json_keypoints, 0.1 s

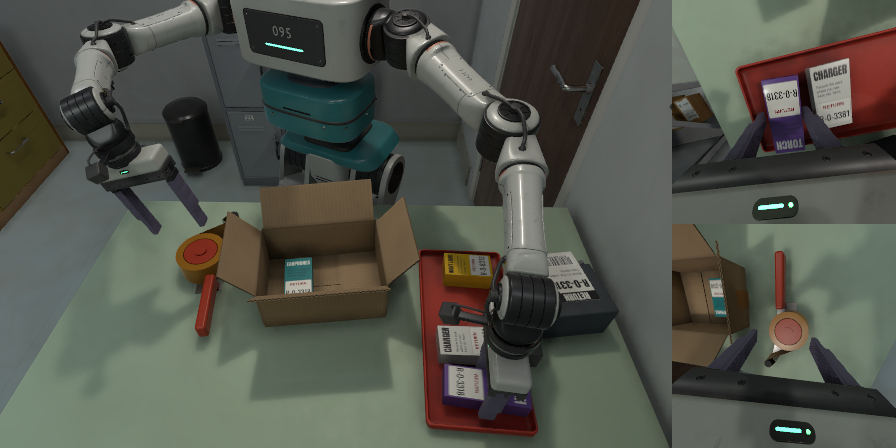R 529 -25 157, -11 22 -97, 43 -87 -24, 98. L 495 607 32, -1 0 -100, -93 -36 1, 68. Base. Camera 856 582 736, -58 -40 -71, -51 86 -6
{"right": {"points": [542.0, -50.7, 273.6, 503.9, 26.7, 171.4, 554.3, -76.1, 142.9]}, "left": {"points": [495.9, 607.1, 151.6, 454.1, 591.2, 31.9, 536.4, 622.9, 31.4]}, "base": [0.0, 0.0, 0.000]}

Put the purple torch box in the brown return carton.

{"right": {"points": [541.8, -50.9, 273.3, 503.8, 26.5, 171.1, 554.1, -76.4, 142.6]}, "left": {"points": [495.6, 607.1, 142.6, 456.0, 591.8, 22.8, 534.4, 622.3, 22.5]}, "base": [-0.1, 0.0, 0.000]}
